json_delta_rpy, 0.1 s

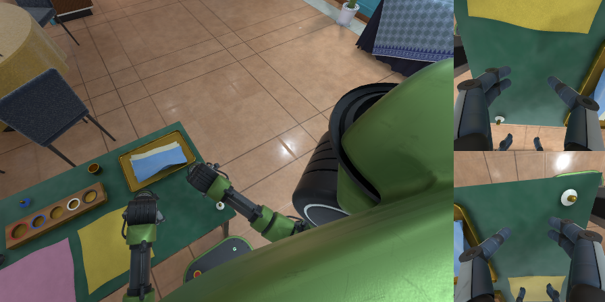R 400 -106 92, 0 0 -100, -100 1 0, 59, tips 0 -39 145, 12 38 146, -12 38 146. L 401 95 91, 0 0 -100, 100 -1 0, 59, tips 0 39 146, 12 -37 147, -12 -37 147. Base. Head -32 60. Camera 88 -35 902, 42 -27 -87, -53 -85 0

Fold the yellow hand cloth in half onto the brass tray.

{"right": {"position": {"x": -0.1, "y": -1.0, "z": -0.1}}, "left": {"position": {"x": 0.3, "y": -0.5, "z": -0.2}}, "base": {"forward": 0.0, "left": 3.3, "turn_left": 0.0}}
